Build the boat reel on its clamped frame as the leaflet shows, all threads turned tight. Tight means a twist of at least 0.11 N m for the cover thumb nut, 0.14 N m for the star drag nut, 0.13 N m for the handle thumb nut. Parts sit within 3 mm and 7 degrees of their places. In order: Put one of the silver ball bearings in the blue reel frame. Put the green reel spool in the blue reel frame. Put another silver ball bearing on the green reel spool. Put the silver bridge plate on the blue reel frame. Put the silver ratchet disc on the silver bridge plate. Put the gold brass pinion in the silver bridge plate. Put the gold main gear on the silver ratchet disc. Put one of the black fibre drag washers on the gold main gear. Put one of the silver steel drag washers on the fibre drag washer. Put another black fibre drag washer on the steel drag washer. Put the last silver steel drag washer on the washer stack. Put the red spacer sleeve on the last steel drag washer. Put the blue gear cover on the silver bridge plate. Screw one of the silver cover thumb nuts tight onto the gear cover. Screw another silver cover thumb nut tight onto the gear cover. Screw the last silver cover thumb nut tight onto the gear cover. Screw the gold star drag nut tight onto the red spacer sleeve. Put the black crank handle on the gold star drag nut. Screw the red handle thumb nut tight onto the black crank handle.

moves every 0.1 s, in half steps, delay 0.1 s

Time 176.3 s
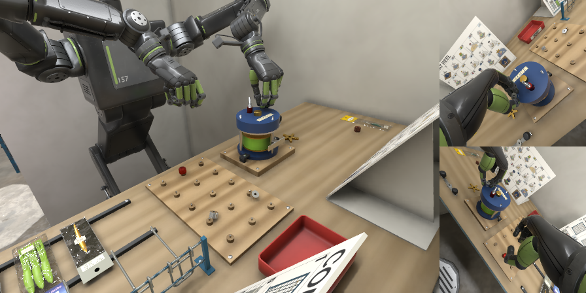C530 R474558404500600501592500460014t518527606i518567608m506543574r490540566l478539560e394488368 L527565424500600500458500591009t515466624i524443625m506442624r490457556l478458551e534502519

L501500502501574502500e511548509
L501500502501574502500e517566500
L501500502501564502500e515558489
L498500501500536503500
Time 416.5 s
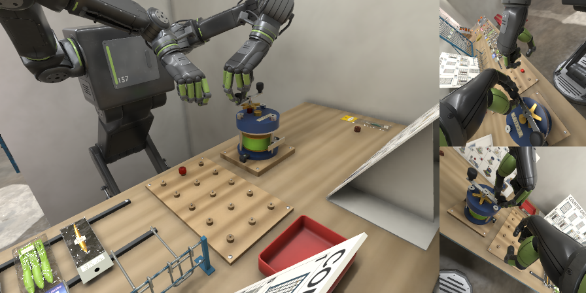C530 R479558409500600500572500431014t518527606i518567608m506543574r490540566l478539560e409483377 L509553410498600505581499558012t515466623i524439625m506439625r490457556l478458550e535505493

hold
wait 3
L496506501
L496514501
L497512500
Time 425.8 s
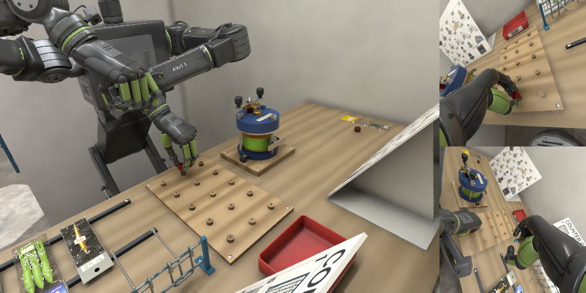C530 R456544362500600500599500485014t518527606i518567608m506543574r490540566l478539560e357503362 L469591390500600500412500548011t516466623i523439625m506441624r490460559l479460554e508526444

L500484503
L500492503
Lr500499499l500499499
hold
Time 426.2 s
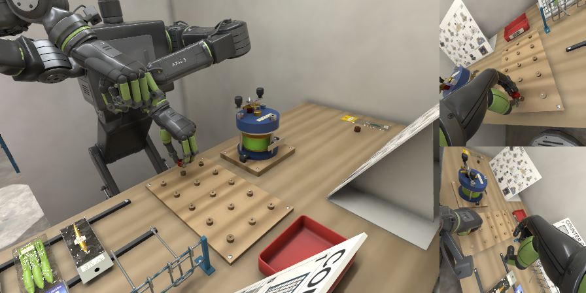C530 R456544362500600500599500484014t518527606i518567608m506543574r490540566l478539560e357503362 L469588390500600500412500548011t516466623i523439625m506441624r490458557l478459552e508523444

hold
L511476509498496501500r499499499
L522452516500490500500
R501498504 L532428521500486500500e518454521
L539414523500484500500e516426528
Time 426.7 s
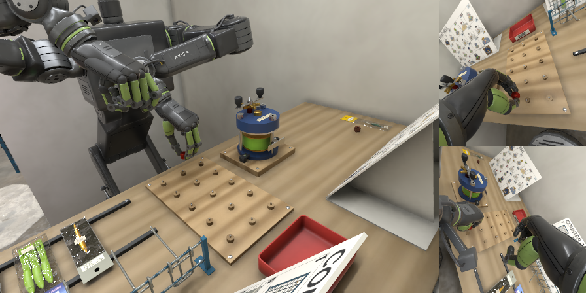C530 R456544362500600500599500484014t518527606i518567608m506543574r490540566l478539560e357503362 L472581392500600500410500543011t516466623i523439625m506441624r490457556l478458551e510521446

L544406527500482500500t501485495i499509497e513406538
L546404529500482500500t501484494i499510497m500507497e510406545
L551408532502480499500t501482493i498511496m500508496e508412551
L559416536502478499500t502479492i497512496m499509496e510426557
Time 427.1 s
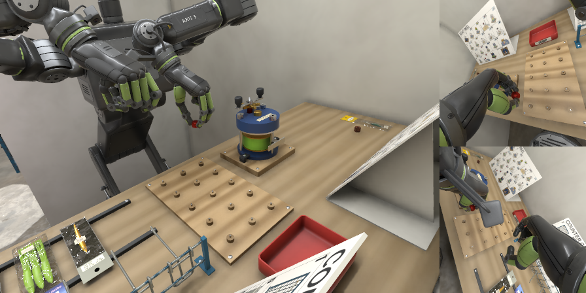C530 R456544362500600500599500484014t518527606i518567608m506543574r490540566l478539560e357503362 L482561397500600500405500531011t515466623i524439625m506441624r490457556l478458551e514503454

L569428544500478500500e514434567
L577444548500480500500e516442573
L585464552500480500500t502480492e520458575
L590482556502480499500e528482573
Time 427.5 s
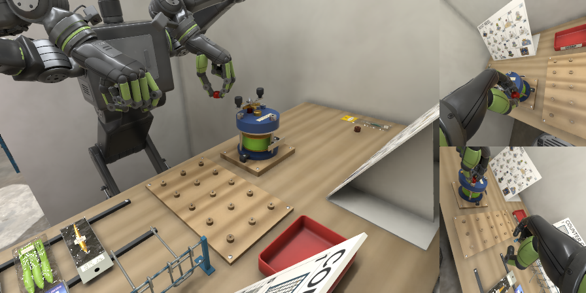C530 R456544362500600500599500485014t518527606i518567608m506543574r490540566l478539560e357503362 L497547407500600499401500515010t515465623i523439625m505441624r490457556l478458551e517488469

L589498554502480499500
L584510550502480499500
L555526534500484500500
L522532516500490500500
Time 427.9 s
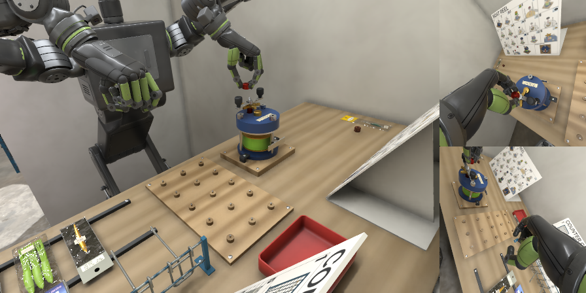C530 R456544362500600500599500485014t518527606i518567608m506543574r490540566l478539560e357503362 L515548418499600500400499500010t515465623i523439625m505441624r490457556l478458551e524487483

L504522505
hold
hold
Li498514495
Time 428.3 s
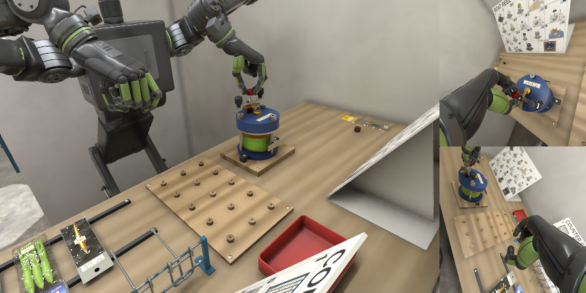C530 R456544362500600500599500484014t518527606i518567608m506543574r490540566l478539560e357503362 L517552418499600500400499497010t515465623i523439625m505441624r490457556l478458551e526490484

hold
hold
L497498502
L495498504
L497500502
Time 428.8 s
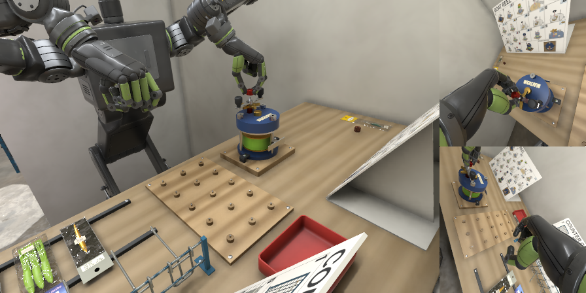C530 R456544362500600500599500484014t518527606i518567608m506543574r490540566l478539560e357503362 L517552418499600500400499497010t515465623i523439625m505441624r490457556l478458551e526490484

L500504503
L500512503
L500520503
L500514503
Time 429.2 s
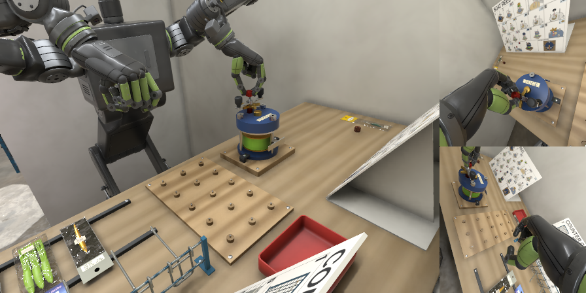C530 R456544362500600500599500484014t518527606i518567608m506543574r490540566l478539560e357503362 L516554419499600500400499497010t515465623i523439625m505441624r490457556l478458551e526491484

hold
hold
L500504503
L500502503
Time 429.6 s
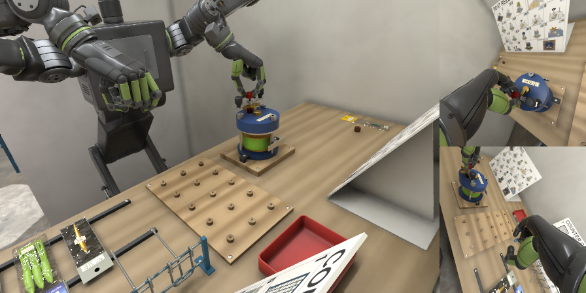C530 R456544362500600500599500484014t518527606i518567608m506543574r490540566l478539560e357503362 L516555418500600500400500497010t515465623i523439625m505442624r490457556l478458551e526491483

hold
L501502502
hold
L502502503
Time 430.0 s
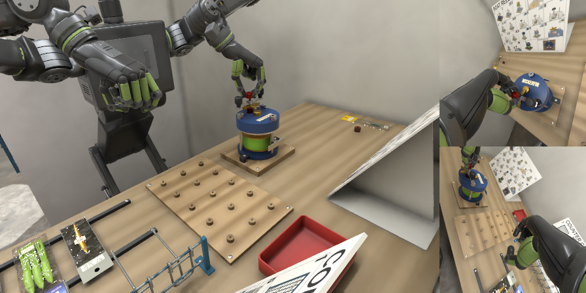C530 R456544362500600500599500484014t518527606i518567608m506543574r490540566l478539560e357503362 L516555418500600500400500497010t515465623i523439625m505442624r490457556l478458551e526491483

L502502506
hold
L500502507
L497502507
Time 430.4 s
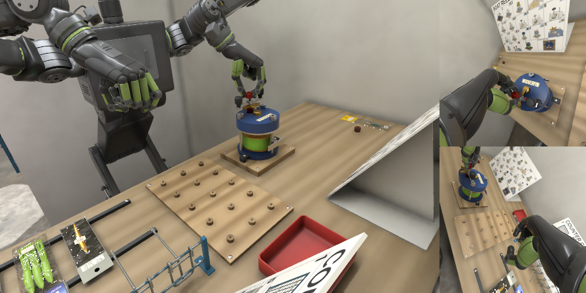C530 R456544362500600500599500484014t518527606i518567608m506543574r490540566l478539560e357503362 L516555418500600500400500498010t515465623i523439625m505442624r490457556l478458551e526491484

L496502505
L494502502e495494494
L496502501
L497502500
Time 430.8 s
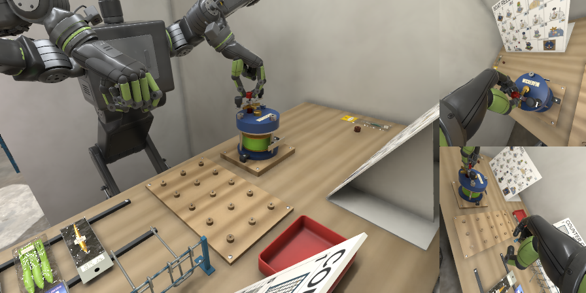C530 R456544362500600500599500485014t518527606i518567608m506543574r490540566l478539560e357503362 L516555419500600500400500497010t515465623i523439625m505442624r490457556l478458551e526491483

L502502499
L504502499
L504502502
L505502504m501507497
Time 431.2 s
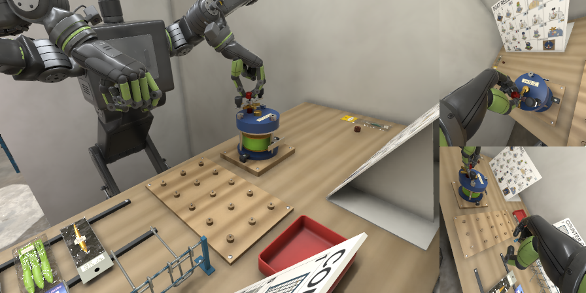C530 R456544362500600500599500484014t518527606i518567608m506543574r490540566l478539560e357503362 L516555418500600500400500497010t515465623i523439625m505442624r490457556l478458551e526490483

L502502506
L499504506
L499506506
hold
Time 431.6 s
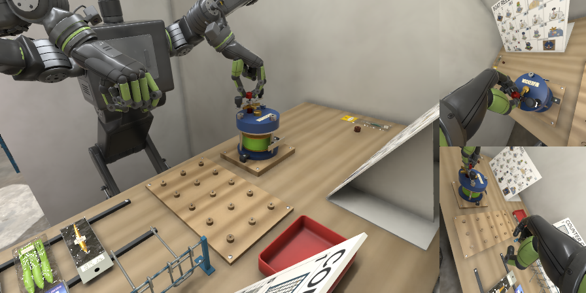C530 R456544362500600500599500484014t518527606i518567608m506543574r490540566l478539560e357503362 L516555418500600500400500497010t515465623i523439625m506442624r490457556l478458551e526490483

hold
L498494504
L498484504
L500484503
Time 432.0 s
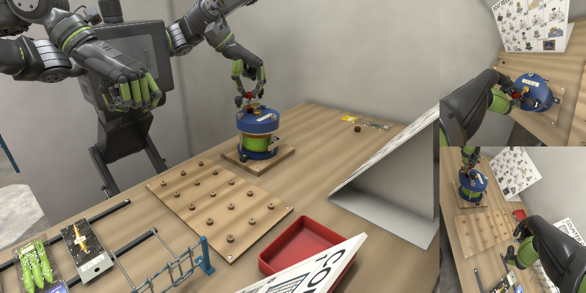C530 R456544362500600500599500484014t518527606i518567608m506543574r490540566l478539560e357503362 L516555418499600500400499497010t515465623i523439625m506441625r490457556l478458551e526490483

L501490504
hold
hold
hold
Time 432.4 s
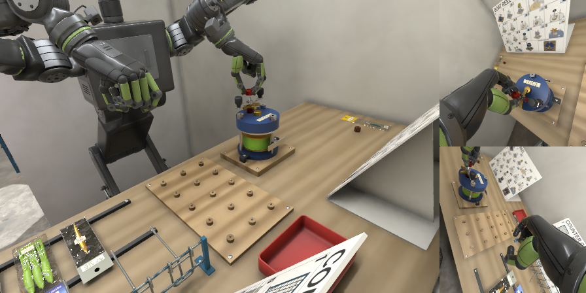C530 R456544362500600500599500484014t518527606i518567608m506543574r490540566l478539560e357503362 L516553419499600500400499497010t515465623i523439625m506441625r490457556l478458551e526490484

L501498502
L502498503
L501500504i498514494
L500504503
L500512503
L500518503
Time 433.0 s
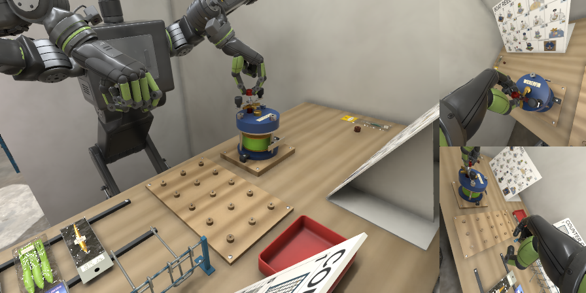C530 R456544362500600500599500484014t518527606i518567608m506543574r490540566l478539560e357503362 L516553419499600500400499497010t514465623i524440625m506441625r490457556l478458551e526490484

L500514503
hold
hold
hold
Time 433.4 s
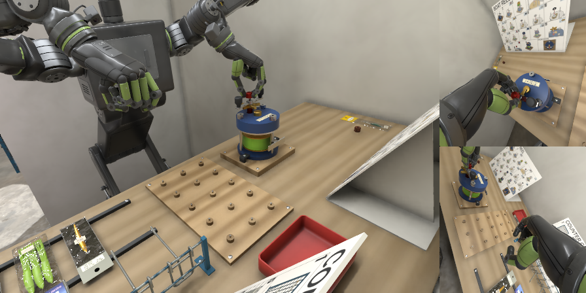C530 R456544362500600500599500484014t518527606i518567608m506543574r490540566l478539560e357503362 L516555419500600500400500497010t514466623i524440624m506442624r490457556l478458551e526491484

L500504503t504480492
L500502503
L501502502
L500502500
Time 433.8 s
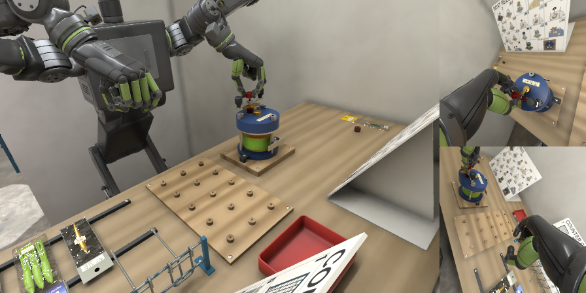C530 R456544362500600500599500484014t518527606i518567608m506543574r490540566l478539560e357503362 L517555419500600500400500497010t514466623i524440624m506442624r490457556l478458551e526491484

L501502502
L502502503
L501502504
L499498506
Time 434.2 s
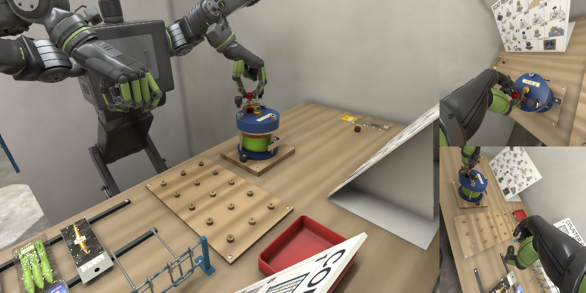C530 R456544362500600500599500485014t518527606i518567608m506543574r490540566l478539560e357503362 L517555419499600500400499497010t515466623i524440624m507442624r490457556l478458551e526491484

L497496507
L496498505t505479492
L495498504
L493498500
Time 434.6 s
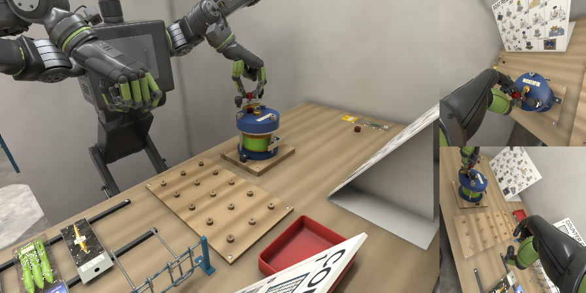C530 R456544362500600500599500484014t518527606i518567608m506543574r490540566l478539560e357503362 L517555419500600500400500497010t516466623i524440624m507441624r490457556l478458551e527491484

L494498499
L498498497
L499498496t502481493i497515495
L500498497
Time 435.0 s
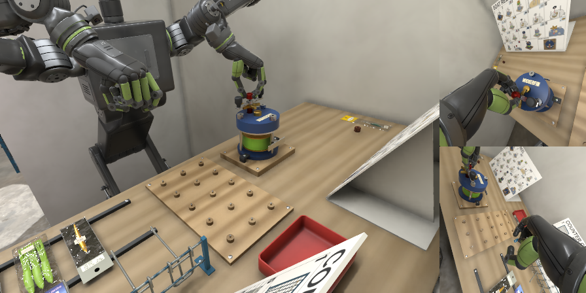C530 R456544362500600500599500485014t518527606i518567608m506543574r490540566l478539560e357503362 L517555419500600500400500497010t516465623i524439625m507441624r490457556l478458551e526491483

L503498500
hold
L500500503
L497500502
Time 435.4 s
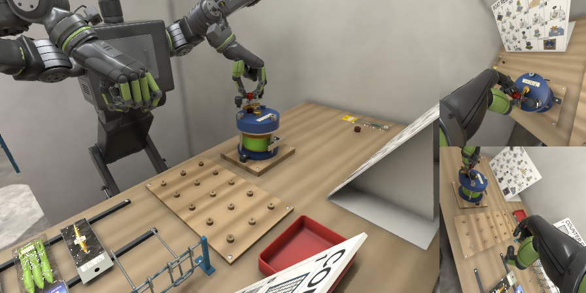C530 R456544362500600500599500484014t518527606i518567608m506543574r490540566l478539560e357503362 L517555419499600500400499497010t516466623i524440625m506442624r490457556l478458551e527491484

L497500502
L497500502
hold
L498500501
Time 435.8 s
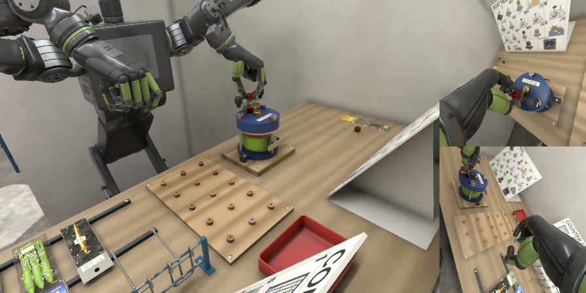C530 R456544362500600500599500485014t518527606i518567608m506543574r490540566l478539560e357503362 L517556419500600500400500497010t516465623i524440625m506441625r490457556l478458551e527491484

hold
hold
L500498500500506500500
L501498502499514498500t503483494i497513495m500506498
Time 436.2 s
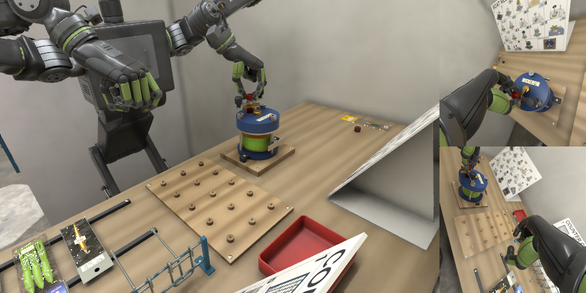C530 R456544362500600500599500485014t518527606i518567608m506543574r490540566l478539560e357503362 L517556419499600500400499498010t516465623i524440625m507441625r490457556l478458551e527492484

L501496502499524498500t503485495m500505498e505498521
L501496502500538500500t503486495i497512495m500504498
L503498500500566500500
L503496500500592500500t502486495i498511496e529528588
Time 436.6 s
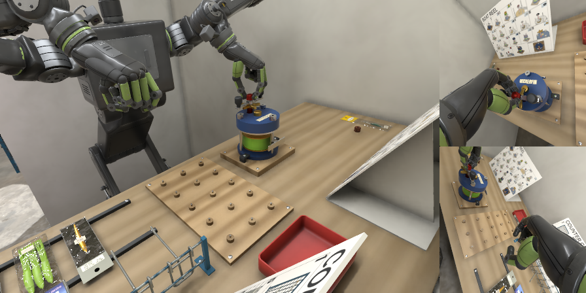C530 R456544362500600500599500484014t518527606i518567608m506543574r490540566l478539560e357503362 L517556419500600500403500522011t516466624i524440625m507442625r490457556l478458551e528492488

L502496503500604500500i498509497m500503499
L502498503500604500500m500502499
L502498503500598500500t501486495e515540578
L502498503500590500500
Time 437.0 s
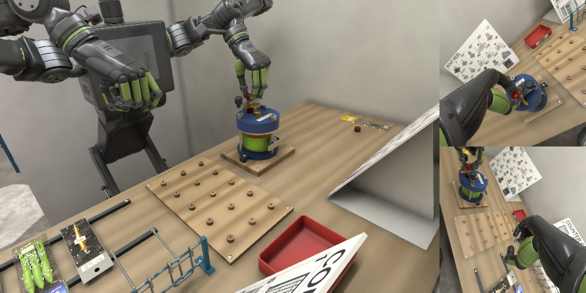C530 R456544362500600500599500484014t518527606i518567608m506543574r490540566l478539560e357503362 L517556419500600500445500584011t517467624i523439625m507442624r490457556l478458551e534500508

L501498502500584500500t500487496
L501498502501584502500
L501498502501584502500
L501500502501584502500
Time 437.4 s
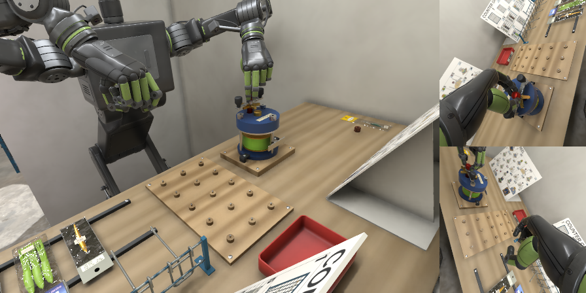C530 R456544362500600500599500484014t518527606i518567608m506543574r490540566l478539560e357503362 L518556419500600500506500600011t517466624i523439625m507441624r490457556l478458551e536507516

L500500503501584502500t499488496
L500500503501590502500
L500500503502600503500
L500500503504608502500
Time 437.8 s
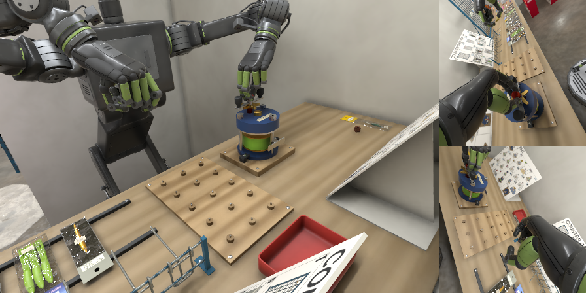C530 R456544362500600500599500484014t518527606i518567608m506543574r490540566l478539560e357503362 L518556418501600499566500575011t517466623i523438625m507441625r490457556l478458551e538514510

L500500503503608500500t498489497e493508401
L498500504503608500500
L497498502504610502500
L497498502504590502500e475500412
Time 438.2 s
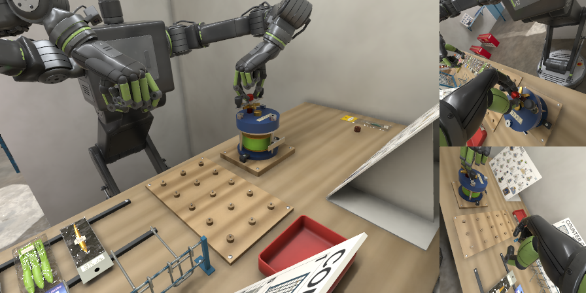C530 R456544362500600500599500484014t518527606i518567608m506543574r490540566l478539560e357503362 L518555418501600499600499504011t515465624i523438625m506440625r490457556l478458551e537517491

L498498504503546500500
hold
hold
hold
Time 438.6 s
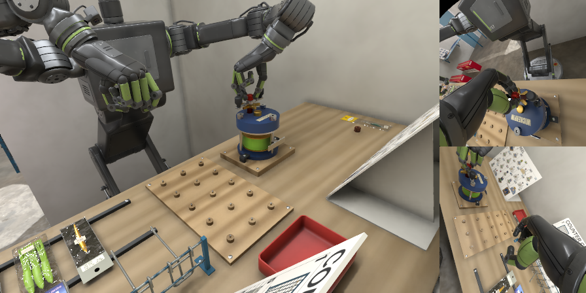C530 R456544362500600500599500485014t518527606i518567608m506543574r490540566l478539560e357503362 L518555418500600500597500474012t514466624i523439625m506440625r490457556l478458551e534517480

L500498503500492500500t501493498i499505498m500502499
L500498503500478500500t500499500i500501500m500501500
L500492503499444498500t500502500i500498500m500498500
L502488503499408498500t501502500i500497500m500497500e521494584
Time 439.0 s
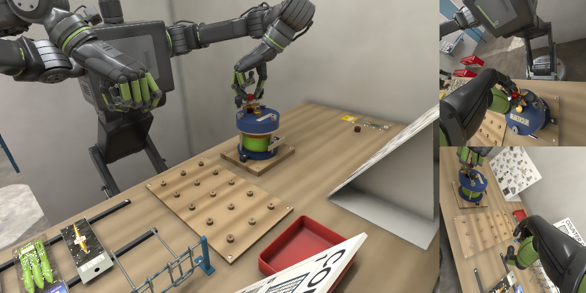C530 R456544362500600500599500485014t518527606i518567608m506543574r490540566l478539560e357503362 L517555418500600500599500486013t514467624i523438625m506440625r490457556l478458551e534517482

L504484505497390500500e518486600
L501484504497388500500e511486601
L501490504498390501500t500501500e503482592
L500494503497394500500i500501500r500500501e496474582
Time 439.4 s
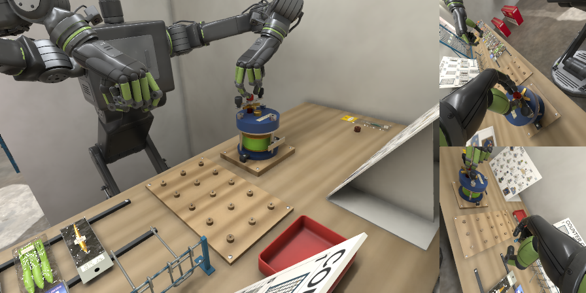C530 R456544363500600500599500485014t518527606i518567608m506543574r490540566l478539560e357503362 L518553418501600501579499562018t515469624i523435625m506437625r490457556l478458551e538515501

L497496502497402500500t500501500m500499500r500502503l500501504
L497496502497412500500t500501500r501503503e489466545
L497496502497416500500t500501500r500501506l500501502
L497496502497418500500i501500500r500500505l500500502
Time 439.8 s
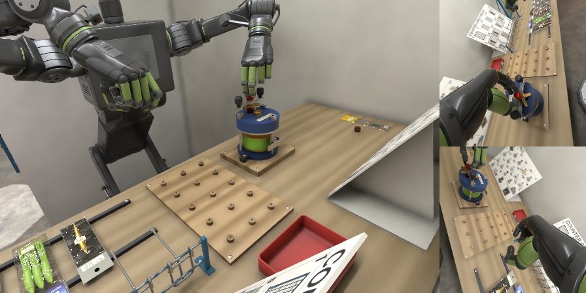C530 R456544362500600500599500484014t518527606i518567608m506543574r490540566l478539560e357503362 L518553419500600501519499598019t515470624i523436625m506436625r490460559l478460555e536509515

L496496501498418501500r500500504
L497496500500414500500r500500502e488456469
L497496500499410498500r500500502l500500502
L496498501499406498500r500500502
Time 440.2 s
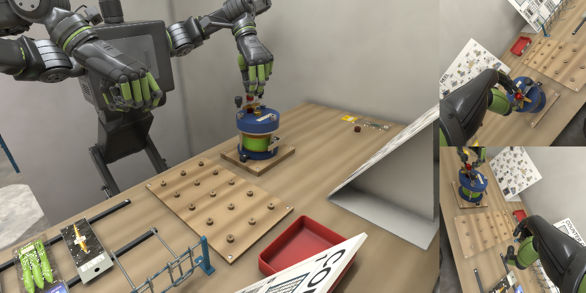C530 R456544362500600500599500485014t518527606i518567608m506543574r490540566l478539560e357503362 L518553419500600500457499590019t515470624i524436625m506436625r490460564l478459556e534501514

L496502501500398500500
L496506501500392500500l501501502
L496510501500388500500
L496512501500398500500e464478400
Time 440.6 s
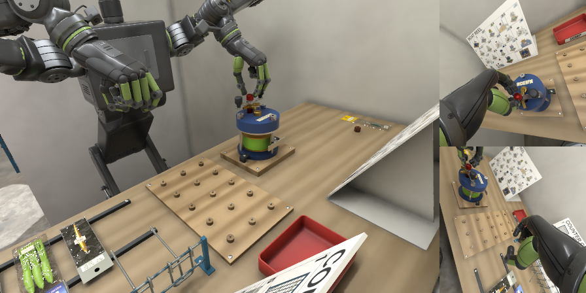C530 R456544362500600500599500484014t518527606i518567608m506543574r490540566l478539560e357503362 L517554419500600500406500535019t515470624i524436625m506436625r490460566l478460559e530492497

L496508501502438499500
L497500502502478499500
hold
L501498504
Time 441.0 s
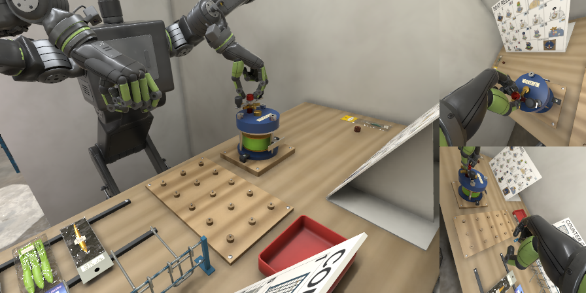C530 R456544362500600500599500484014t518527606i518567608m506543574r490540566l478539560e357503362 L517555419500600500400500497019t515470624i524436625m506436625r490460566l479461559e525489484

hold
Lm500501500
L498500501500504500500t500496500i500504500m500504500
L500498503500510500500
L500498503500520500500t500496500i500504500m500505500
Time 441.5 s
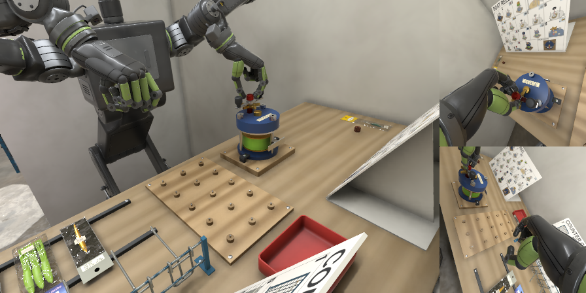C530 R456544362500600500599500484014t518527606i518567608m506543574r490540566l478539560e357503362 L517556419500600500400500498017t515469624i524437625m506437625r490460566l479461559e525489484

L500498503500530500500t500499500i499500500m500501500
L502498503500552500500t501493498i499503499m500503499r500500499l500500499
L502498503501582502500t501487496i499506498m499505497r500500497l501500497
L502498503501602502500t501489496i499505498m500504497e533534600
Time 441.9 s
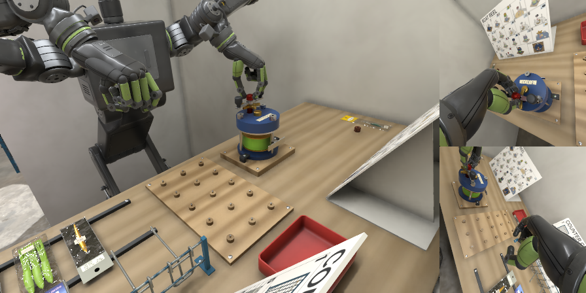C530 R456544362500600500599500485014t518527606i518567608m506543574r490540566l478539560e357503362 L517556419500600500403500523014t515468624i524439625m506440625r490460566l478461559e528491490

L502498503500608500500t500488496i499505498m500504498r500500497l501499497
L504498502498602501500t500487496i499506498m500504498r500500497l500500498
L504498502498592501500t499486495i499507498m500505498l500500498
L504498502500586500500r500500497l500500498e510536547
